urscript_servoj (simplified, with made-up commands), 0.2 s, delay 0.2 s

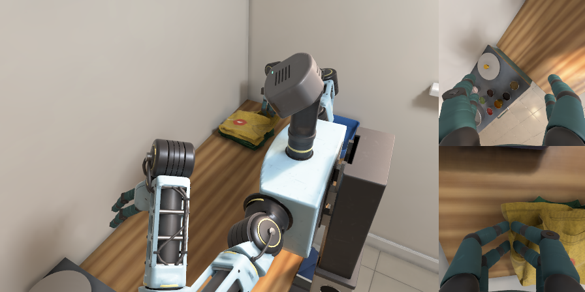R joints 70 90 -85 63 104 -79 -116, 348 -648 70, 1 12 -99, 6 99 12, 0, tips 18 -9 127, 19 6 127, -19 8 128, -19 -7 128. L joints 128 86 -67 134 116 -116 87, 298 310 401, 42 3 -91, -75 -56 -37, 112, tips 19 66 131, 19 -66 131, -19 -66 131, -19 67 131. Torso joints 655. Base. Camera -82 653 987, 37 -68 -63, -89 -45 -4
right: servoj([1.2177, 1.5770, -1.4807, 1.1031, 1.8081, -1.3839, -2.0216])
right: rq_move(255)
right: set_thumb([0.018, -0.009, 0.127])
right: set_index([0.019, 0.006, 0.127])
right: set_middle([-0.019, 0.008, 0.128])
right: set_ring([-0.019, -0.007, 0.128])
left: servoj([2.2347, 1.5080, -1.1665, 2.3336, 2.0281, -2.0233, 1.5183])
left: rq_move(0)
left: set_thumb([0.019, 0.066, 0.131])
left: set_index([0.019, -0.066, 0.131])
left: set_middle([-0.019, -0.066, 0.131])
left: set_ring([-0.019, 0.067, 0.131])
set_torso([0.655])
set_base([0.000, 0.000, 0.0000])

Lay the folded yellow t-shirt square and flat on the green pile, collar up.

right: servoj([1.2258, 1.6342, -1.4620, 1.2637, 1.7245, -1.3709, -1.9012])
right: set_thumb([0.019, 0.014, 0.114])
right: set_index([0.019, -0.027, 0.101])
right: set_middle([-0.019, -0.027, 0.101])
right: set_ring([-0.019, 0.028, 0.100])
set_base([0.000, 0.000, -0.0003])
